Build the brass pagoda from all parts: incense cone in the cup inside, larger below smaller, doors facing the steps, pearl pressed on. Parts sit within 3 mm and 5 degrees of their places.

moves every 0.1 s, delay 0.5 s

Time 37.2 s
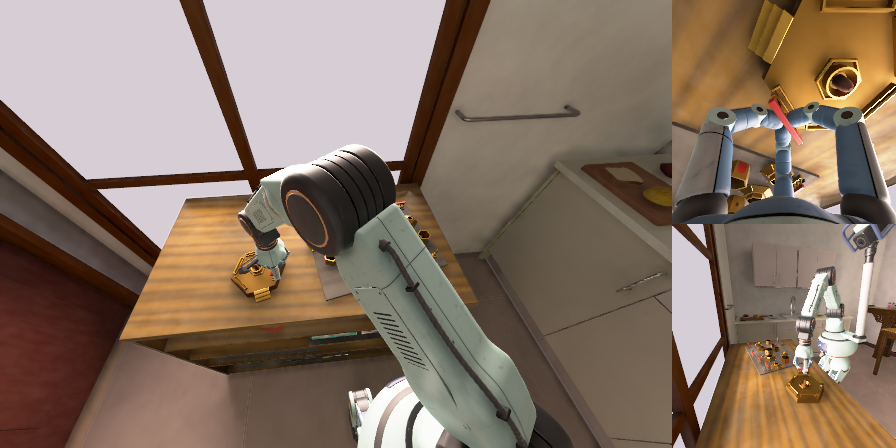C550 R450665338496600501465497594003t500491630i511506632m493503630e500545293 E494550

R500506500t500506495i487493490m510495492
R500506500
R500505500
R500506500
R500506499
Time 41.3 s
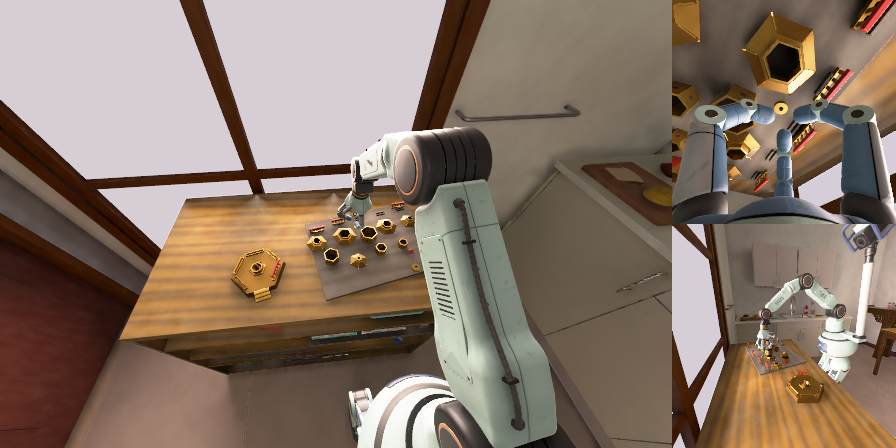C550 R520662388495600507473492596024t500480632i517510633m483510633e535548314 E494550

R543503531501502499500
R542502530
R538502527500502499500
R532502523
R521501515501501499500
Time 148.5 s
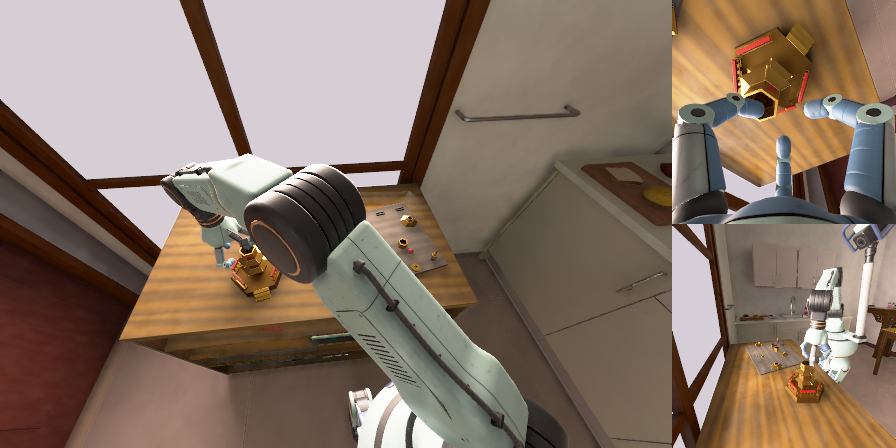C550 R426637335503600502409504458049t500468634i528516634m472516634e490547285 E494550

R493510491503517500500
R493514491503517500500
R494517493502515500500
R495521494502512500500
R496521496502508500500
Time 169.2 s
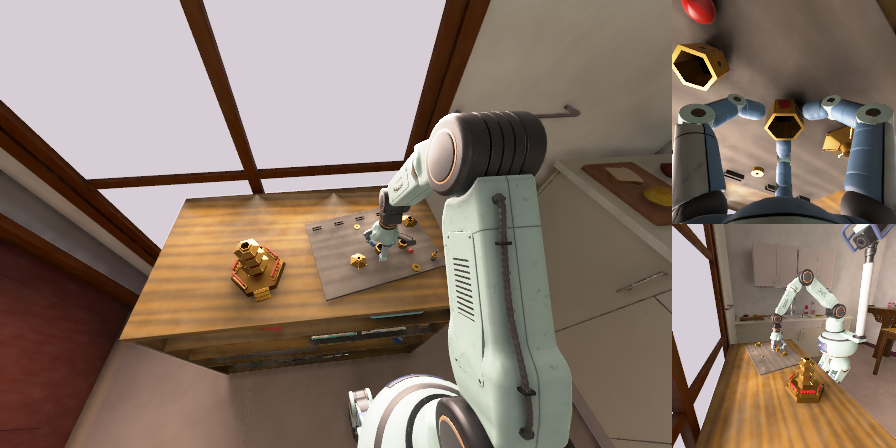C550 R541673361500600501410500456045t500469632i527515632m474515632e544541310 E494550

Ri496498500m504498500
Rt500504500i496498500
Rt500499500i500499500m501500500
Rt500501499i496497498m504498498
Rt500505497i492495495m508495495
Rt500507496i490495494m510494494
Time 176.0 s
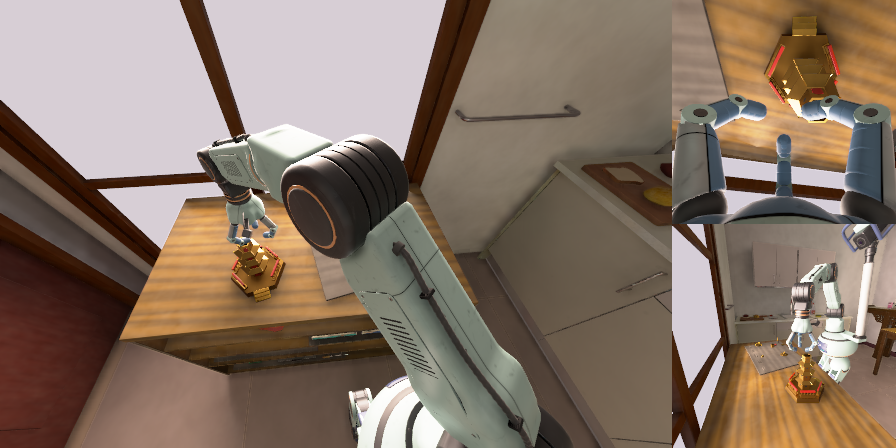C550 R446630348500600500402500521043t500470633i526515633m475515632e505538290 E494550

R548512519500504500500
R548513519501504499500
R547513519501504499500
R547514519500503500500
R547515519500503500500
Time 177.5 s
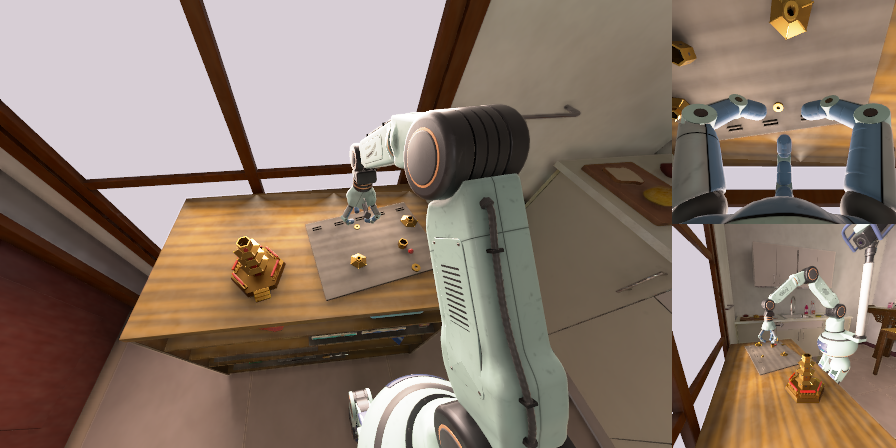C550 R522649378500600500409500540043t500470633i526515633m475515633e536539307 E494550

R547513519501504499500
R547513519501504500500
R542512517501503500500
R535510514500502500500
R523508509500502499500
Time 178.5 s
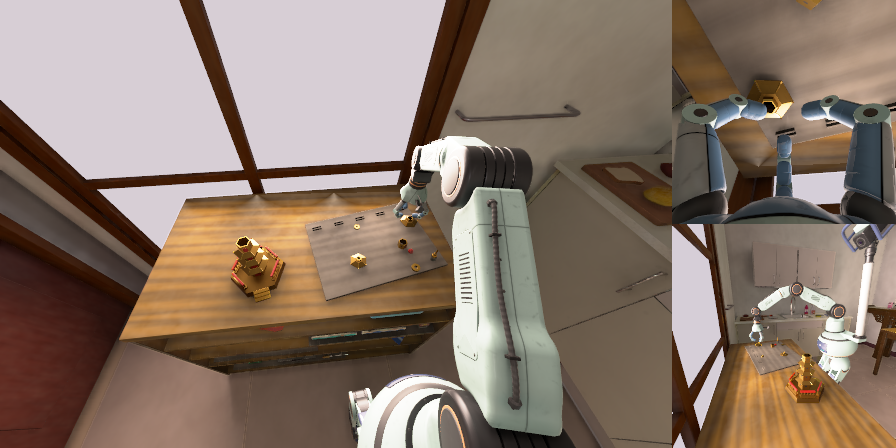C550 R573664398500600500415500552043t500470633i526515633m475515633e561562322 E494550

hold
R500500500
hold
hold
R500501499t500506500i495498500m504497500
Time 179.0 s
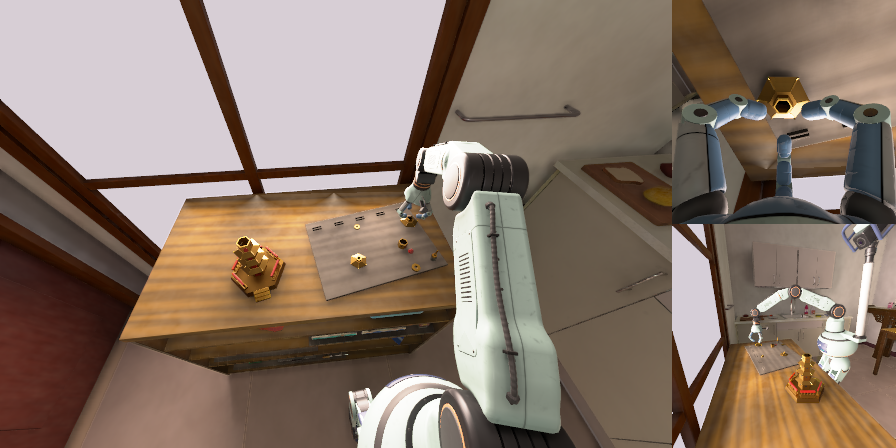C550 R575666399500600500415500553043t500470633i526515633m475515633e562564322 E494550

R501502498
R501505497i495498500m504497500
R501508497t500500499i498499499m502499499
R501510498500501500500t500502498i496497497m505498497
R501510499t500499499i498498499m502499499
R500509500t500502499i495497498m505497498
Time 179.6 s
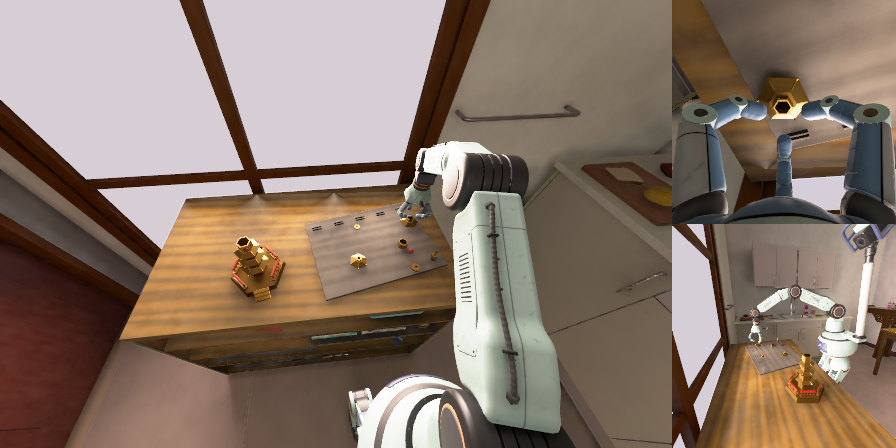C550 R575666398500600500415500553039t500473633i524514633m476514633e562563322 E494550

R500508500t500498502i502501502m498501502
R500506500t500502500i498499500m502499500
R500504500t500500501i503502502m498501502
hold
R500502500m498501501
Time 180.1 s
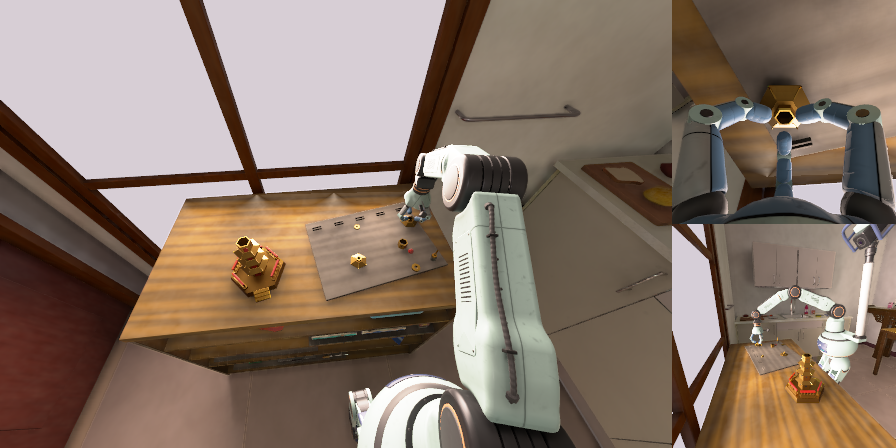C550 R576671397500600500416500554029t500476631i519511631m481511631e562565323 E494550

Ri503502503
Rt500500501i504502503
Rt500505500i499499502m504498500
Ri498499502
Rt500505500
Rt500504500i501500501m504497500
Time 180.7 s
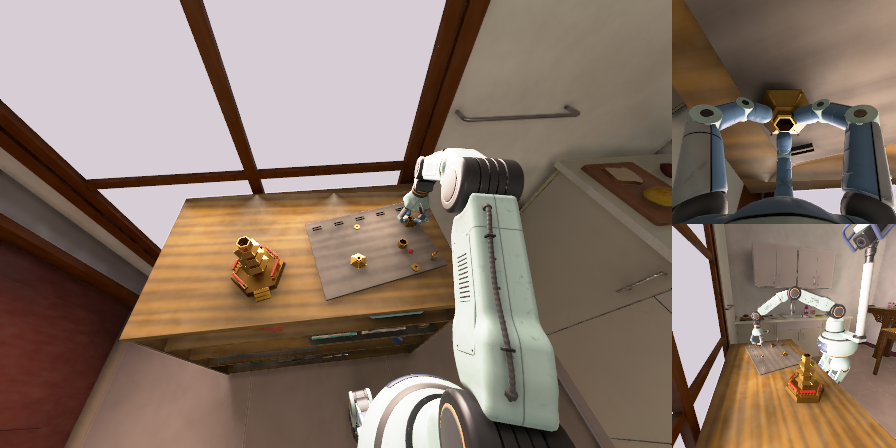C550 R576673397500600500415500553029t500477632i518511631m480512632e562566324 E494550

Rt500503501m504498500
Rt500498500m504498500
Rm505497500
hold
Rm505497500
Rm505498500
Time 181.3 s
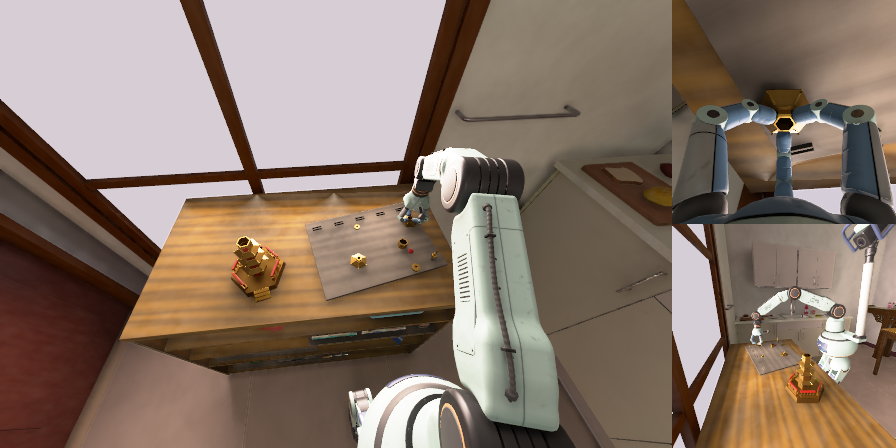C550 R576672398500600501415500553023t500482632i517510632m482510633e562566324 E494550

Rm505498500
Rm505498500
Rm505498500
Rm505497499
Rm505497499
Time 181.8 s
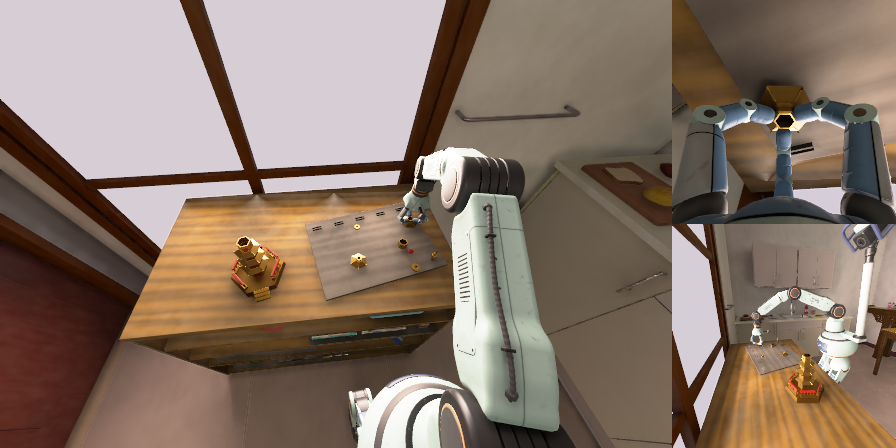C550 R576672397500600501415500553023t500479632i520509632m486508633e562566324 E494550

Rt500503499i495501498m504498497
Rt500508496i489497494m510495492
Rt500512493i483494490m515492488
Rt500511494i484492490m514492489
R499499500
R498495499i485491491
R491490497500499500500
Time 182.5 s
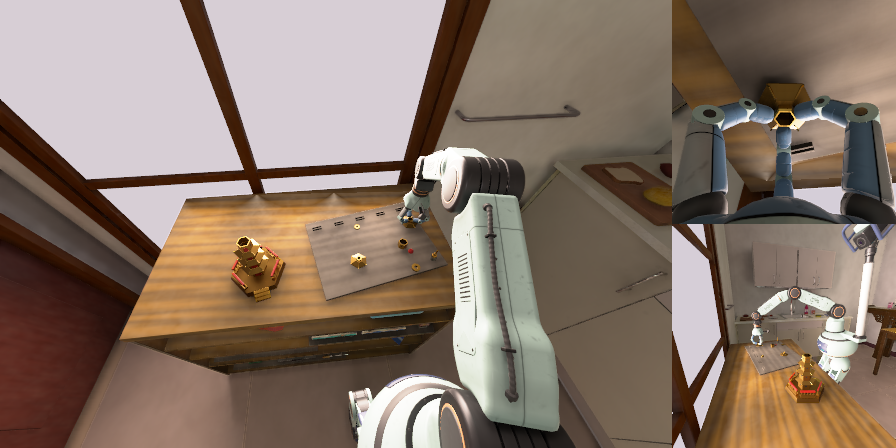C550 R576672398500600501415500553022t500479632i521509632m488507633e562566324 E494550

R481486493500498500500
R468484487500497500500
R458483483500497500500
R453483481500497500500
R451482480499496500500
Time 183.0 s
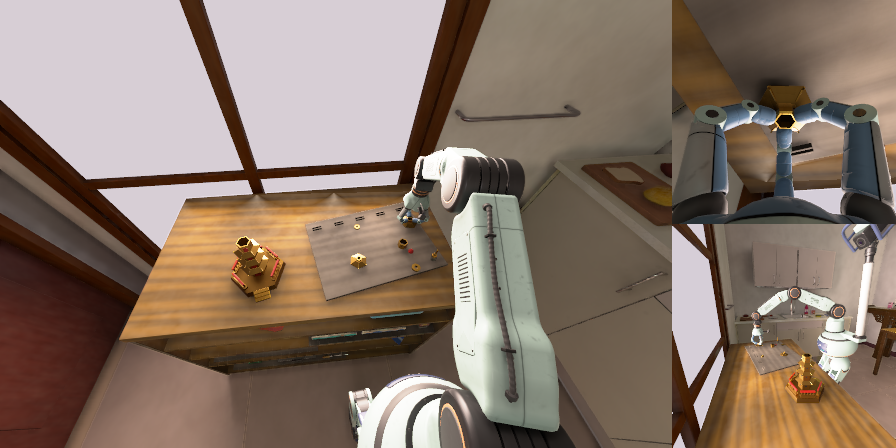C550 R575672397500600500415500553018t500482631i519509631m490506631e562565323 E494550

R451482480499496500500
R450482480500496500500
R451481480500496501500
R450480480499496501500
R450481480499496500500
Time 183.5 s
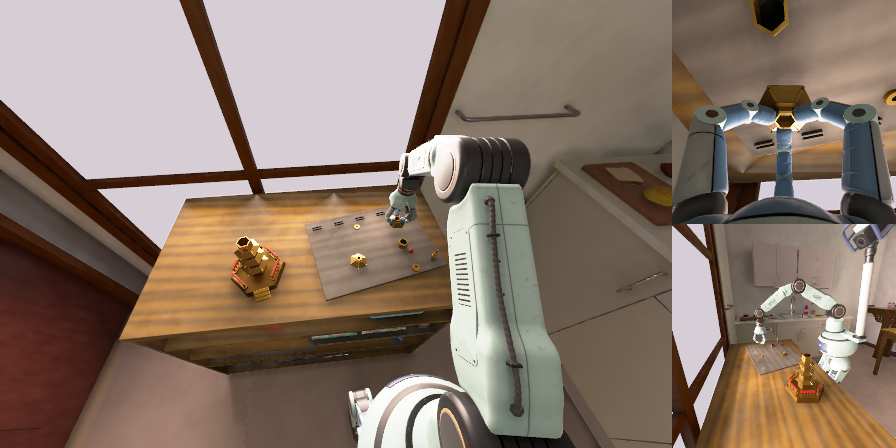C550 R557664390501600501413500549018t500482632i519509632m490506632e553553318 E494550

R450481480499496500500
R451480480500496501500i485490490m513493490
R451480480500496501500
R451481480499497500500
R450481480499497500500
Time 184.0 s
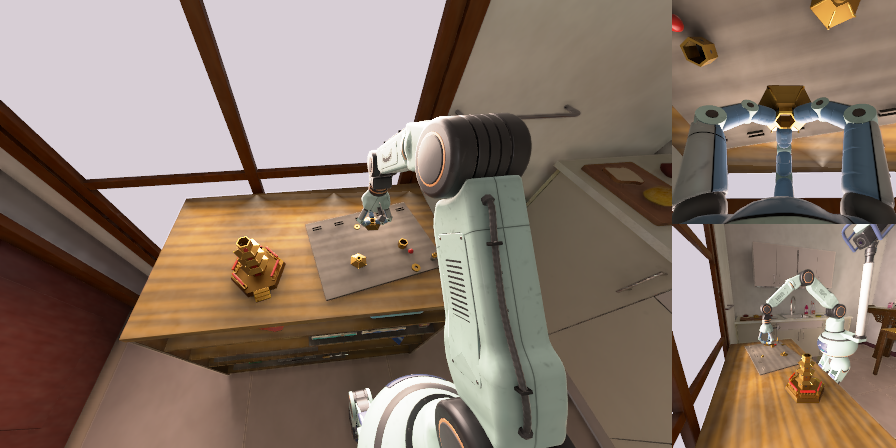C550 R527653378501600501409500542018t500482632i519509632m490506632e537539307 E494550

R450482480500496500500
R451482480500496501500
R452482480500496501500
R452483480499496500500
R450484481499496500500
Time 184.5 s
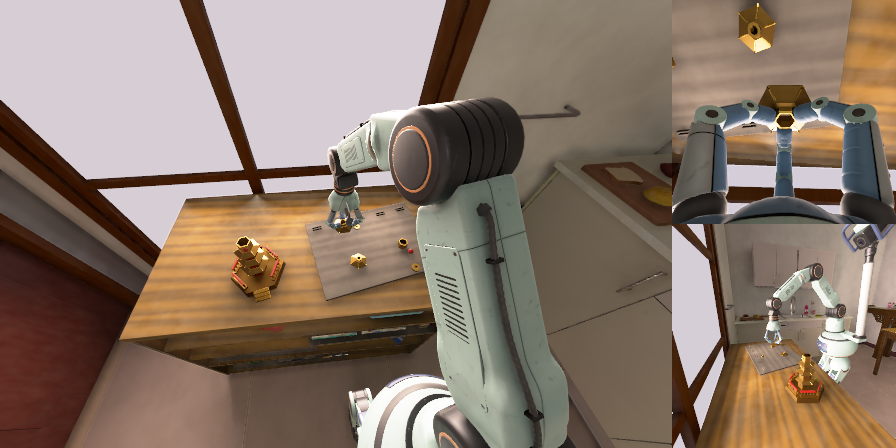C550 R503644369501600501407500536018t500482632i519509632m491506632e528534300 E494550

R450486481500496501500
R450487480500496501500
R451487480500496500500
R452490480500496500500
R452493480500496501500
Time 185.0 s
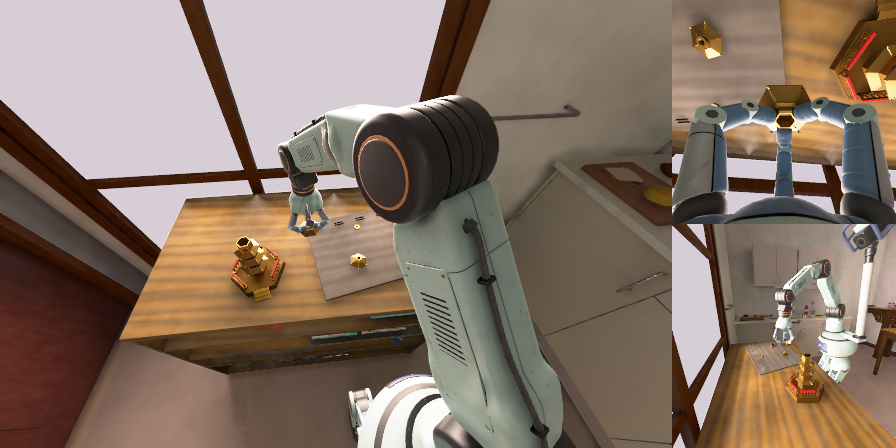C550 R473633357501600501404501529018t500482632i519509632m491506632e515533292 E494550

R457496483500497501500i485490489m513493491
R464498486500497500500
R476499490
R488500495
R496501499
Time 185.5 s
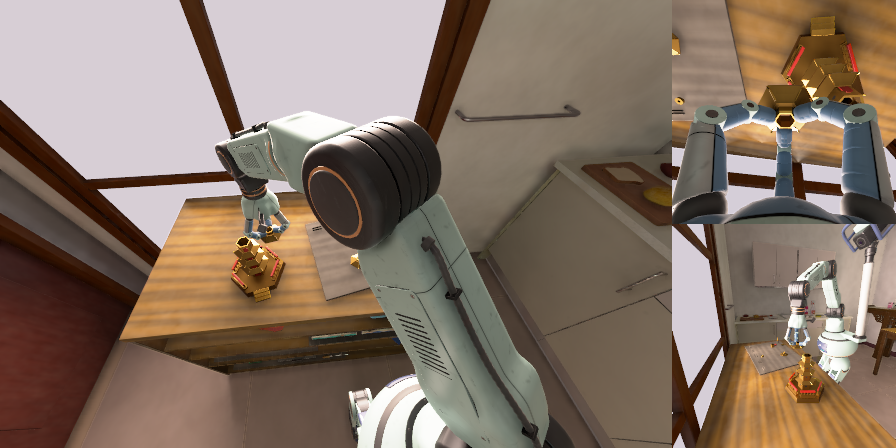C550 R446627346501600501402501521018t500482632i519509632m491506632e503537288 E494550

R499503500
R500503500
hold
R501500500
hold
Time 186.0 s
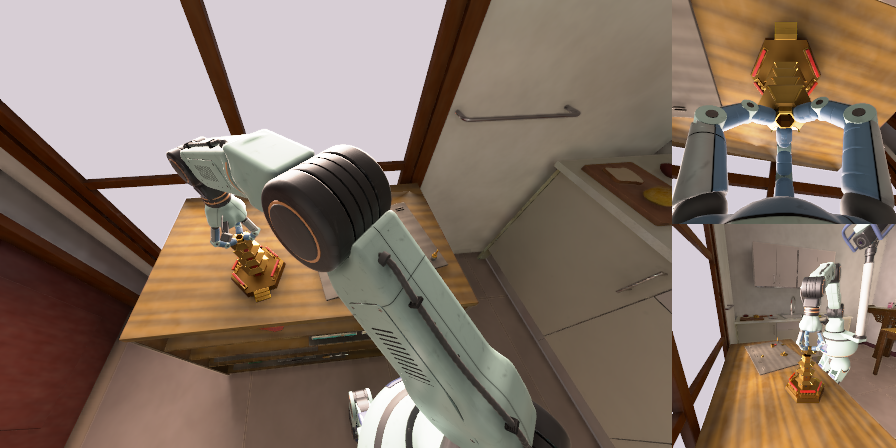C550 R433626341501600501402501518018t500481632i519509632m491506632e496542287 E494550

hold
hold
R500500502
R499500504500500501500
R499502506t500511493i485489489m512494491
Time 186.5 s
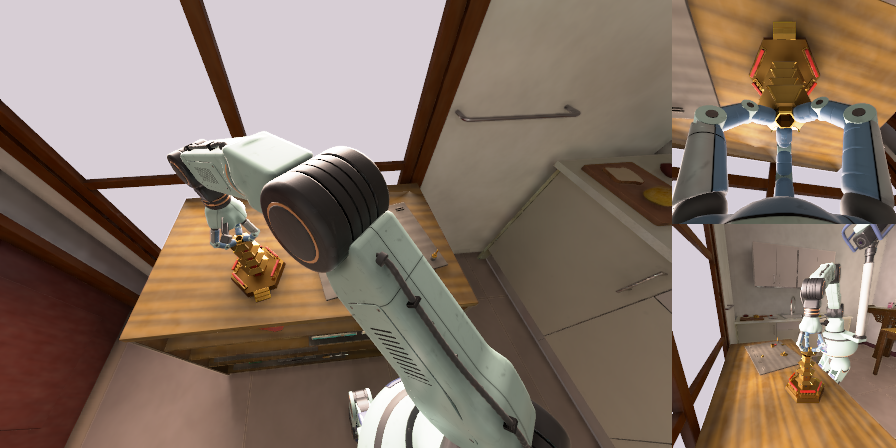C550 R432628341501600501402500518018t500481632i519509632m491506632e496542287 E494550

R499504507
R499504505
R500503502
R500504500
R500504500
R500503500
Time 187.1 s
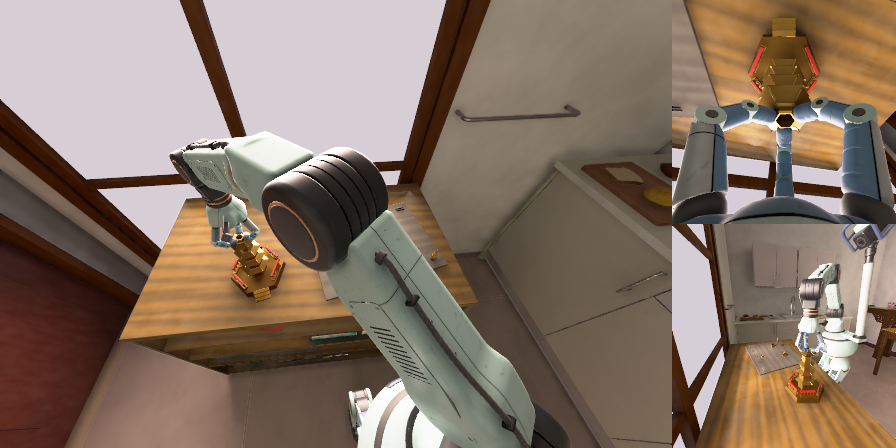C550 R432628343500600501402500518018t500482632i519508632m491506632e496544288 E494550

hold
hold
R500502500
hold
hold
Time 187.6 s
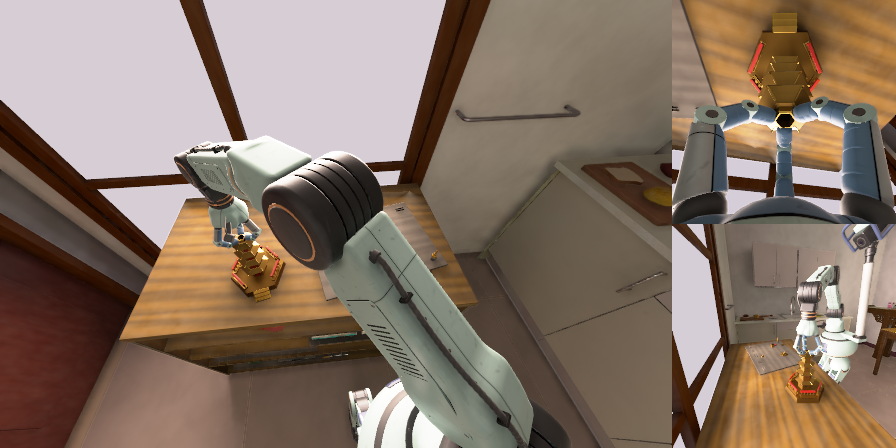C550 R432630344500600501402500518018t500482632i519508632m491506632e495545289 E494550

R500501500t500506497i492494495m506497497
R500500500t500499500i499500500m501500500
Rt500498500i502501500m498501500
R500499500t500496500i503502500m496502500
R500496500t500491501i507505500m486508500
R500492500t500491500i508507500m485508500
R503490500t500495500i503504500m489506500
R508491501i498501500m496502500
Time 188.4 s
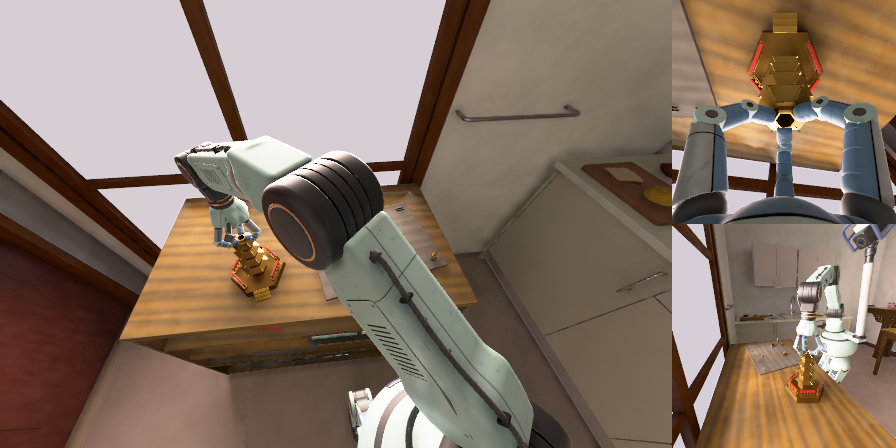C550 R432630344500600501402500518020t500480632i521509632m490506633e495545289 E494550

R520492504500499500500t500501500
R532493507500498500500
R543497509500497500500
R549503510500497500500
R551507510500497500500
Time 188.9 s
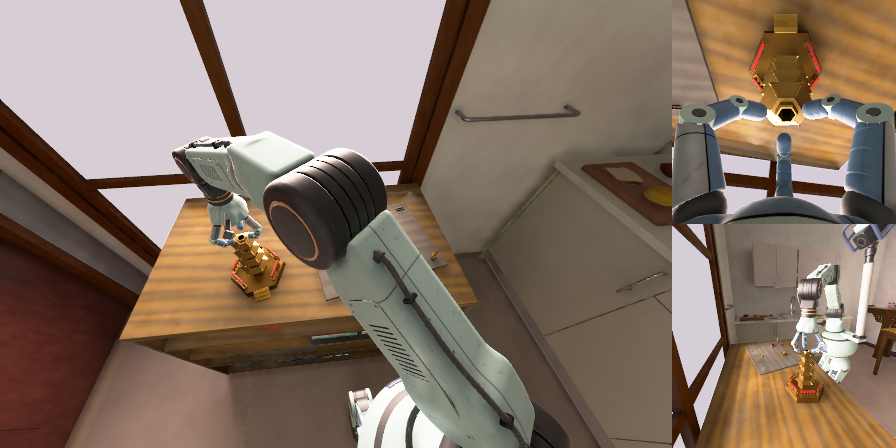C550 R433627344500600501402500518042t500471632i527515632m476514632e496543288 E494550

R551510510500497500500
R550513510500497499500
R551515510500497499500
R551517510500497499500
R551518510500497500500
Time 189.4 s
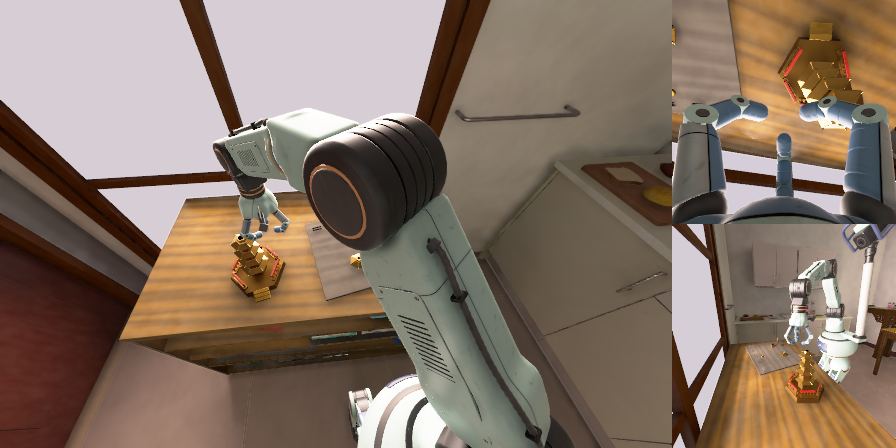C550 R456627348499600501401499513039t500472632i524513632m477514632e510532288 E494550

R550519511500497500500
R550519511500497499500
R551520510500497499500
R551521510500497499500
R550520510500497499500
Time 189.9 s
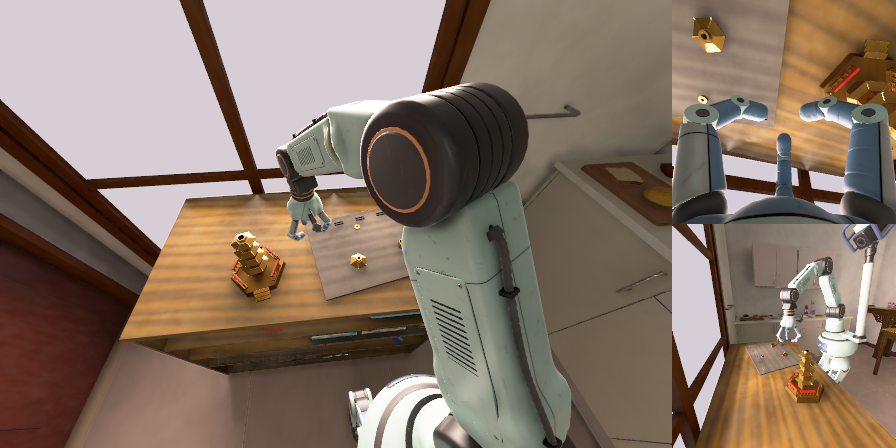C550 R484635354499600501400499507039t500472632i524513632m477514632e523528290 E494550

R551521510500497500500
R552521510500497500500
R550520510500497499500
R550520510500497499500
R551520510500497499500
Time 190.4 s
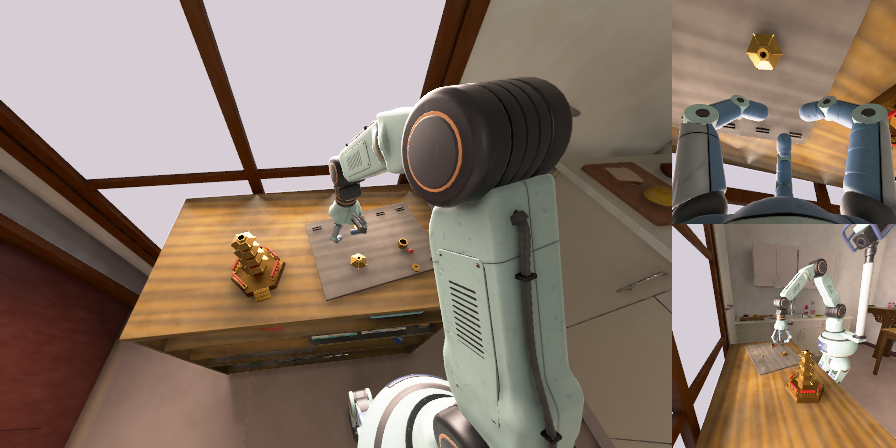C550 R509645358499600501400499502039t500472632i524513632m477514632e531528294 E494550

R551518511501498499500
R549517510501498500500
R546516509500497500500
R538514508
R524512505500499499500
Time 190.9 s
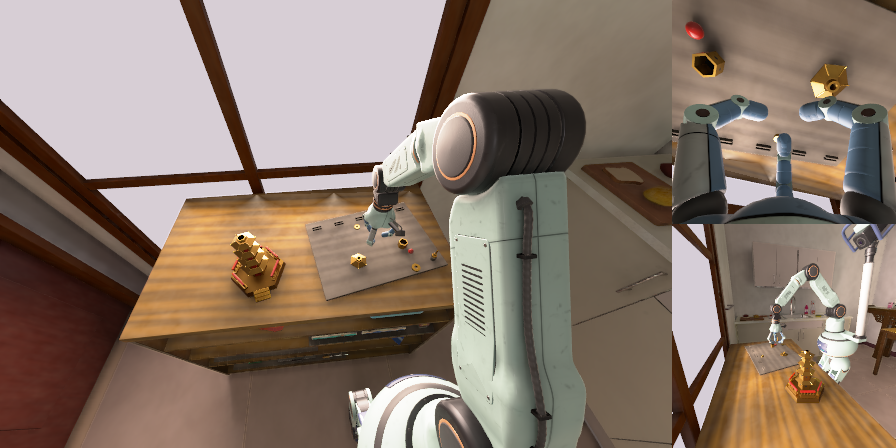C550 R540657364499600500400499495039t500472632i524513632m477514632e545534303 E494550

R512509502
R505506500
R501504500
R499503500
R499502500
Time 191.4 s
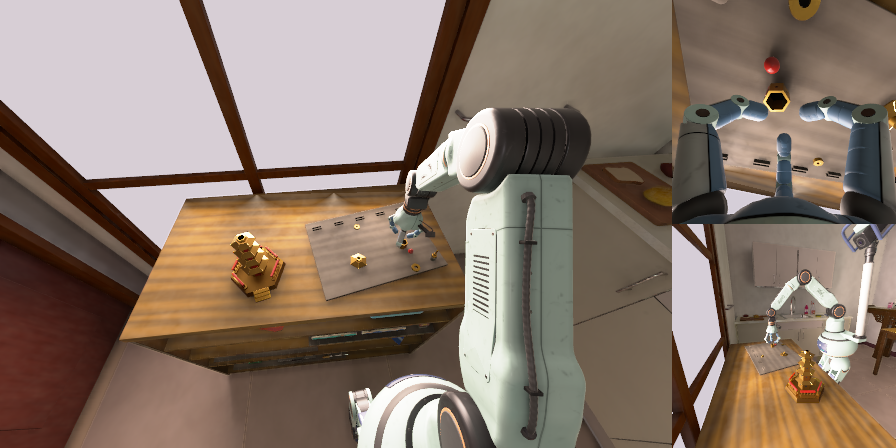C550 R561666369499600500400499492039t500472632i524513632m477514632e555540309 E494550

hold
hold
hold
R500501499500499500500
R500503498
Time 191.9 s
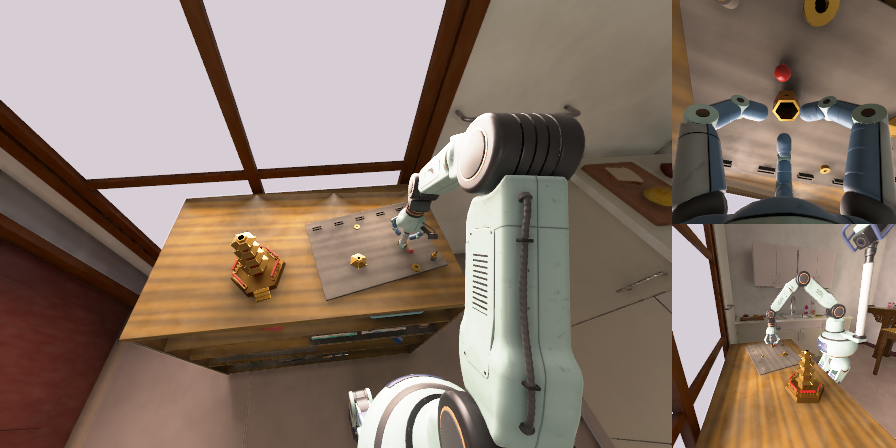C550 R562668369500600500400500492039t500472632i524513632m477514632e556542310 E494550

R500506497
R500509497
R500510498
R500510499
R500508500
R500506500
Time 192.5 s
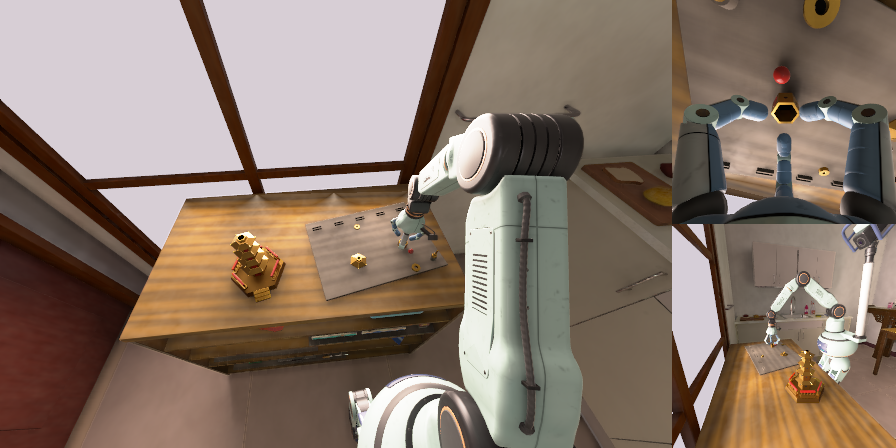C550 R562669368500600500400500491039t500472632i524513632m477514632e556542310 E494550

hold
hold
hold
Rt500505500i496498500m504498500
hold
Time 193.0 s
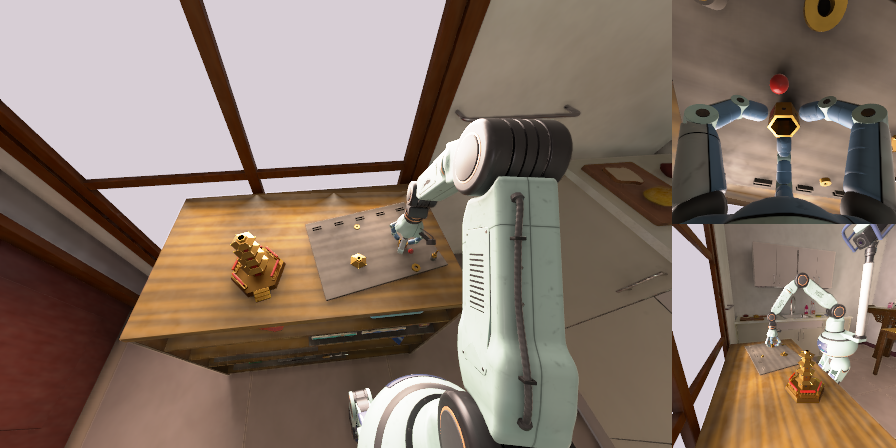C550 R562674367500600500400500491039t500472632i524513632m477514632e556545312 E494550

Rm504498500
Rt500503500i496498500m504497500
Rt500503500m504497500
Rt500503500i496498500m504497500
Rt500499499i499499499m501499499
Rt500502498i495497497m505497497
R500501500t500505496i492495494m509495494
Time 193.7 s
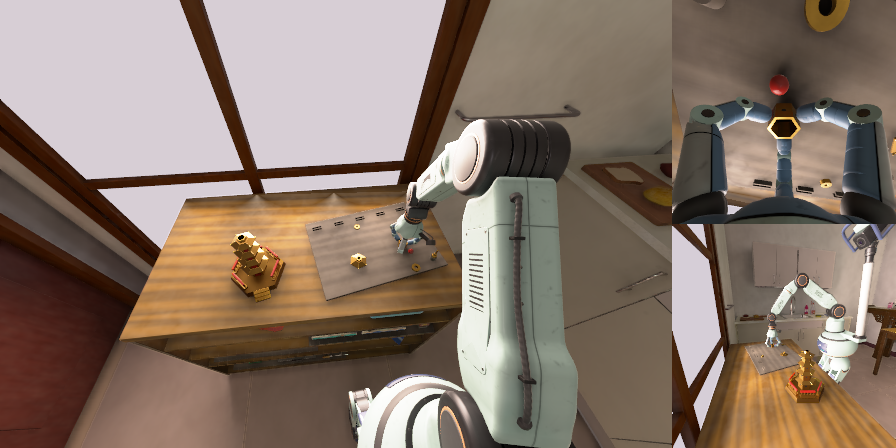C550 R562674367500600500400500491031t500477632i520512632m480512632e556545312 E494550

Rt500507496i491495494
R499497500t500506497
R496492499500501500500i492496496m508496495
R486487497500504500500
R473484494500508500500
R462482492500511500500
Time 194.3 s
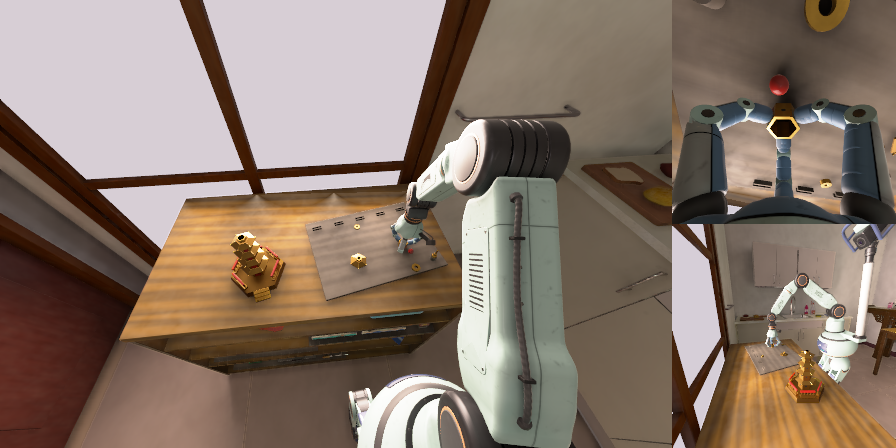C550 R562674367500600500400500491025t500478632i518510631m483509632e556545313 E494550

R454480490500513500500
R451479489500514500500
R450478489500515500500
R449478489499515500500
R449477489499515501500
